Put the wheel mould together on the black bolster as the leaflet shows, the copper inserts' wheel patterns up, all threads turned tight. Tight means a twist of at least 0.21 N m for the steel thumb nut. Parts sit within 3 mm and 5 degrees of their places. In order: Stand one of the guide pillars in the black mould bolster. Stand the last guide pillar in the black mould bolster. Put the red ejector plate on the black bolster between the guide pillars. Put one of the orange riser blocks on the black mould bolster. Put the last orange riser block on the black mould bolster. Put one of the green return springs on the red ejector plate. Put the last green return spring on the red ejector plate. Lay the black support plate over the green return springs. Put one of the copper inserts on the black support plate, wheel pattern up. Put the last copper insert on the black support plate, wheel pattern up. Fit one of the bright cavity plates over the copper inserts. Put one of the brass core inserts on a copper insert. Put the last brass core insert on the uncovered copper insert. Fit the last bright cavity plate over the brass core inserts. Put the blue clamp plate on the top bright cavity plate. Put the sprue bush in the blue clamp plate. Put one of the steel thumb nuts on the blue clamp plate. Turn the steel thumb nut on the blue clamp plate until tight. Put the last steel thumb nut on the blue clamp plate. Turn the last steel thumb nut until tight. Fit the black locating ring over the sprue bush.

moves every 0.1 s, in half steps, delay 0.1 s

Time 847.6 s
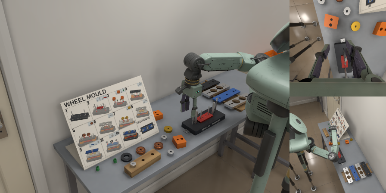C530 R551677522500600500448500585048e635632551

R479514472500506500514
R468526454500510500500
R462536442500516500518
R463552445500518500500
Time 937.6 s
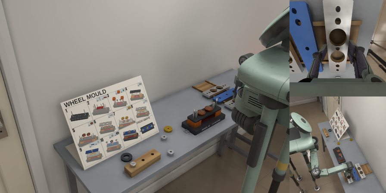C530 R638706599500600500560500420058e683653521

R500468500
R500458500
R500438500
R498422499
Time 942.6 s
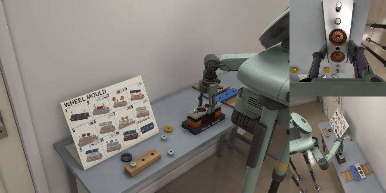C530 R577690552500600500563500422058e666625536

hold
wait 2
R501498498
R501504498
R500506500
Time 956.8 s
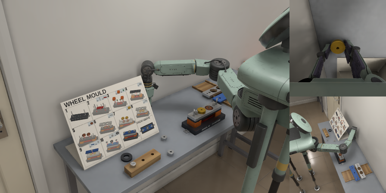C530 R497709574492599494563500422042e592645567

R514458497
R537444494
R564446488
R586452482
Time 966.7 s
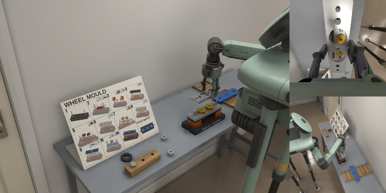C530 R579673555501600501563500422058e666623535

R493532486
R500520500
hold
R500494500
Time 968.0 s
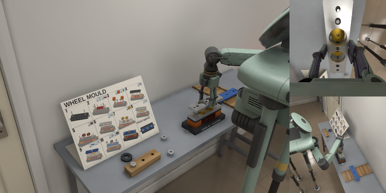C530 R578682552500600500563500422058e666626536

R501506498
R500504500
R500504500
R500504500
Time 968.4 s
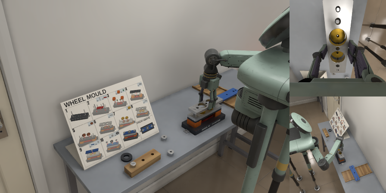C530 R578684552500600500563500422058e666626536

R500506500
R500504500
R501504498
R501500498
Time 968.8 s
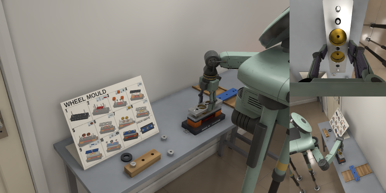C530 R577686552500600500563500422058e666627536

R500500500
hold
R500498500500500500500
hold
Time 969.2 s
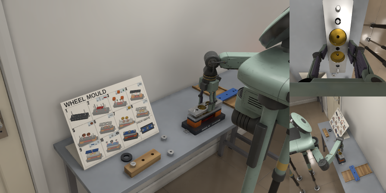C530 R577687552500600500563499422058e666627537

hold
hold
R499498497
hold
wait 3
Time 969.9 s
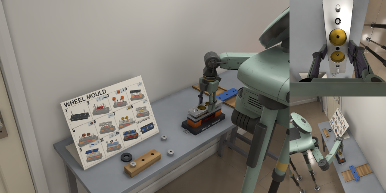C530 R577687552500600500562500422058e666627537

R500496500
R500500500
R502504501
R502506501
R500504500
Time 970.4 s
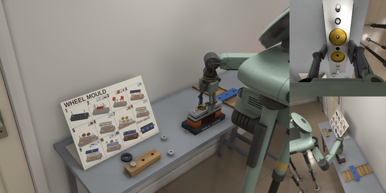C530 R577689552500600500563500422058e667628537

R500502500
R500500500
hold
hold
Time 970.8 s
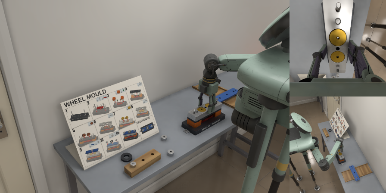C530 R577690552500600500563500422058e666628537

R501500498500500500510
R501500498500500500508
hold
hold
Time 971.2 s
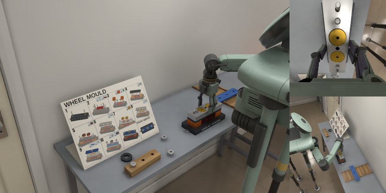C530 R577690552500600500563500422066e667628537

hold
hold
R500480500
R500458500
R500430500
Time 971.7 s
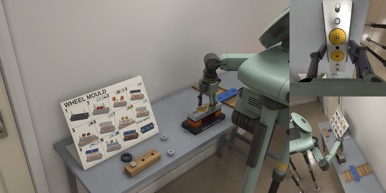C530 R578686552500600500563500422066e666627536

R504416506e496474490
R522428531
R541460557
R553494575
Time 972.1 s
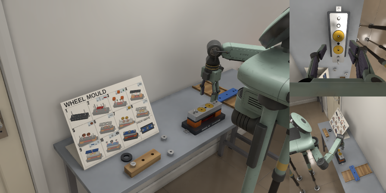C530 R582672557500600500563500422066e668624533

R558516583501500498503
R560528584
R562532585
R561534582
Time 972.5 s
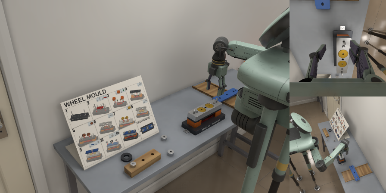C530 R594677575500600499563499422069e672630531

R560536584e509536504
R559538586
R559538586
R560538584502500501500
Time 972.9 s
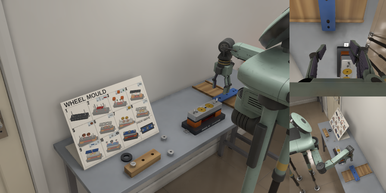C530 R606684592500600499563499422069e673636533

R560538584
R558542583
R552544577
R546546565
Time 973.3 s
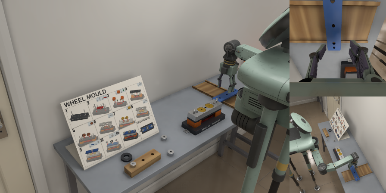C530 R617691607500600499563500422069e672640535

R536546552
R523542534
R510536517
R503522508
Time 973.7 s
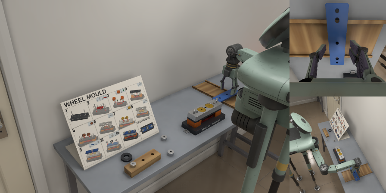C530 R624700616500600499563500422069e670645538

hold
hold
hold
R500510500
R498520499
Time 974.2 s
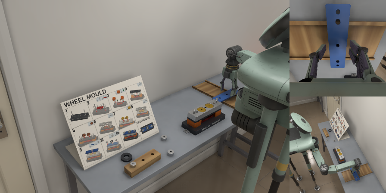C530 R624702616500600500563500422069e670647539

R498524499
R500520500
R500510500
hold
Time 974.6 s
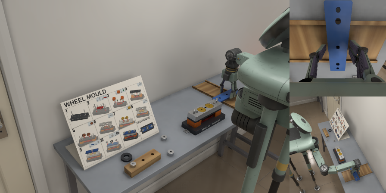C530 R624706616500600500563500422069e670649539

R500500500
R500500500500500500479
hold
hold
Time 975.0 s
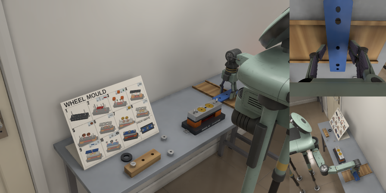C530 R624707616500600500563500422064e670649539

hold
hold
hold
hold
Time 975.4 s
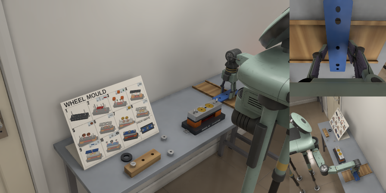C530 R624707616500600500563500422058e670649539

hold
R500490500
R500480500
R500466500
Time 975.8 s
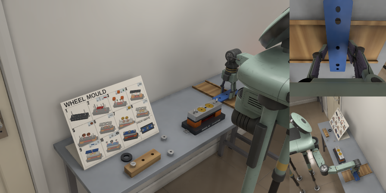C530 R624706616500600500563500422058e670648539

R500456500
R497436497
R493422491
R476420466e505470487
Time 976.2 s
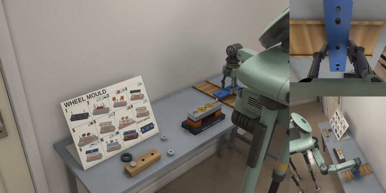C530 R623695616500600500563500422058e670642538

R459430439e510472482
R444440422
R440448416
R437456412
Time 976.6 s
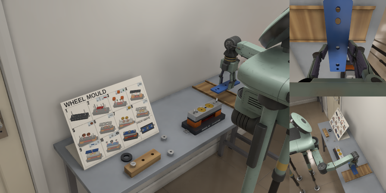C530 R613683601500600501562500422058e672637534

R436460410
R438462411
R436462410
R437462412
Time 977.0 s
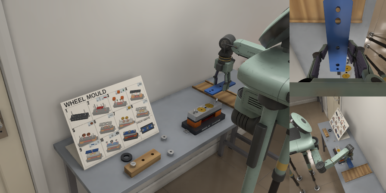C530 R600676583500600501563500422058e672631531

R437462412
R436464410e485472504
R437468412
R436476412
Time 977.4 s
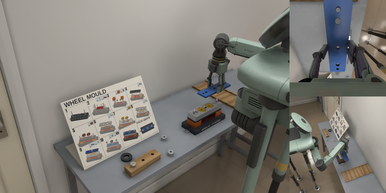C530 R587669565500600501563500422058e670624531

R438490415
R457518438
R476542466
R490550487
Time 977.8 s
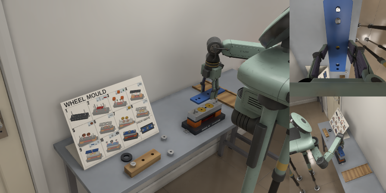C530 R578673552500600501563500422058e666621534

R495540496
R499520497
R501502498
hold
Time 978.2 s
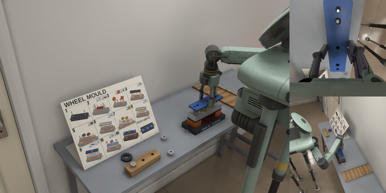C530 R577679552500600500563500422058e666623535

hold
hold
R500498500
R500502500
R500506500
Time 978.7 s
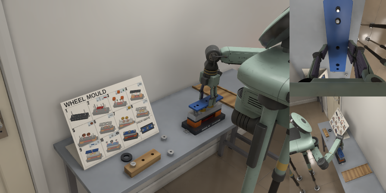C530 R577680552500600500563500422058e666623535

R500506500
R501506498
R501504498
R502504501
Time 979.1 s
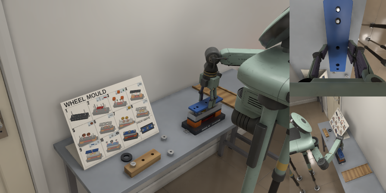C530 R577682551500600500563500422058e666624535

R502504501
R500506500e500510504
R500506500
R500506500
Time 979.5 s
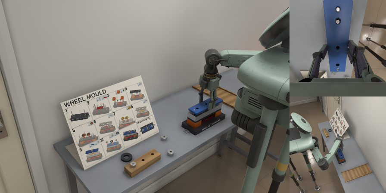C530 R577684552500600500563500422058e667626536

R501504498
R501506498
R500504500
R500502500
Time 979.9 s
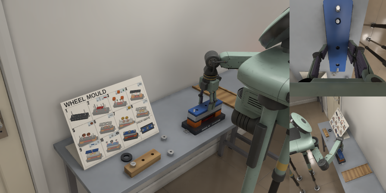C530 R577687552500600500563500422058e667627536

hold
hold
R500494500
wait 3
R500500500500500500510
R500500500500500500508
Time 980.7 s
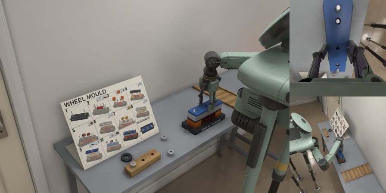C530 R577687552500600500563500422058e667627536

hold
hold
hold
hold
R498482495500498500500
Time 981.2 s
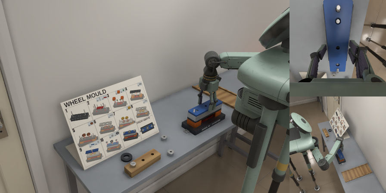C530 R577687552500600500563500422066e666627536

R488464486500494500500
R465460465500488500500
R442472443500482500494
R426486425500476500500e427492558
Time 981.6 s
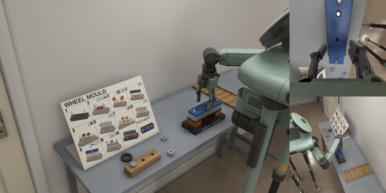C530 R571680545500600500569500427065e661621539

R421498421500474500490e414514574
R419506420498470499500
R421510421498470499493
R419510420499468502500e382498552
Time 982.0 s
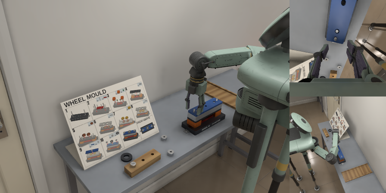C530 R554680529501600500582499443051e641620552

R417510419499466502492e370518555
R420510422497466501500e367512541
R419510420499466502492e365492521
R420510418499464502500e363492509
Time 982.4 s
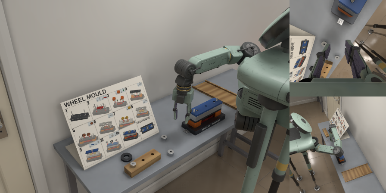C530 R537682512501600500593500464040e614621561

R419510420499464502496e355522508
R416510421499464502500e357530500
R420510422499466502500e366518482
R418510417499466502500
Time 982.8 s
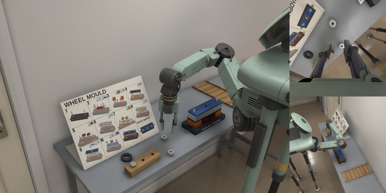C530 R521684496501600500599500489036e584624560

R419510420499468502500
R419512420499468502500
R420512422499468502500
R420514422499470502500e399516442
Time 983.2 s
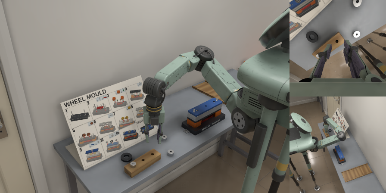C530 R504687479500600500599499512036e560624550

R423518426499474502500e408522441
R432526434499478502500
R446530449499482502500
R462534466499488502500
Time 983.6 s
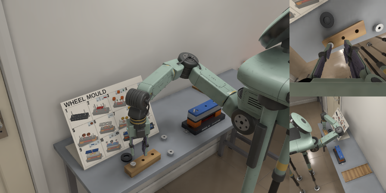C530 R490691465501600500596499528036e543629538

R479532482499492502500
R492522494
hold
hold
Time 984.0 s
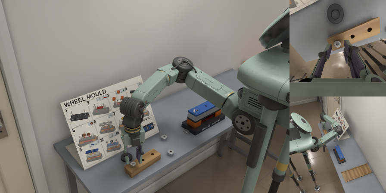C530 R487696463500600500595500532036e540631536

R499500502
hold
hold
R499508502
R499518502
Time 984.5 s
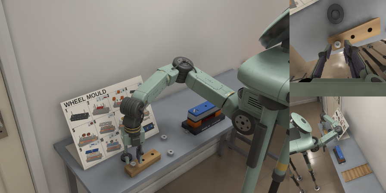C530 R487696463500600500595500532036e540631536

R499524502500498500500
R497522501
R500520500
R500516500
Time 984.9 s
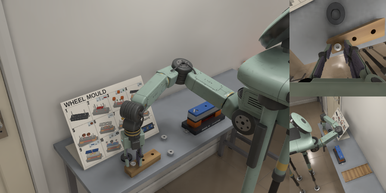C530 R487701463500600500595500533036e539633537

R500508500
hold
R500500500
R500500500500500500478
hold
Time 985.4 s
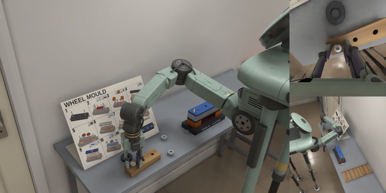C530 R487702463500600500595500533036e539634537

hold
hold
hold
hold
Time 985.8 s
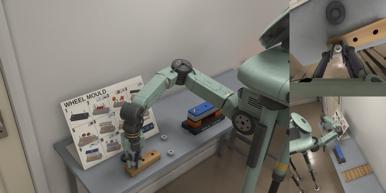C530 R487702463500600500595500533022e539634537

hold
hold
R500500500500500500490
hold
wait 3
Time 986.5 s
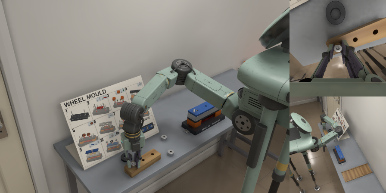C530 R487702463500600500595500533022e539634537

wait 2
R500488500
R500472500
R500462500
R503460503500502500500
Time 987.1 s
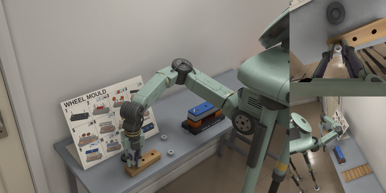C530 R487699463500600500595500533022e540632537

R517452516500508500500
R533446534500514500500
R553450553500520500500
R569462568501524498500e576482556
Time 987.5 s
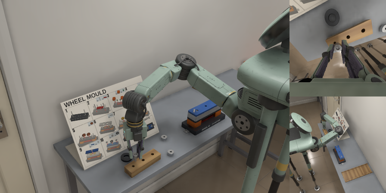C530 R492689468499600500597501526022e548625542

R576472576501526498500
R577478579499528497500
R576480576499530497500
R578482577501530498500
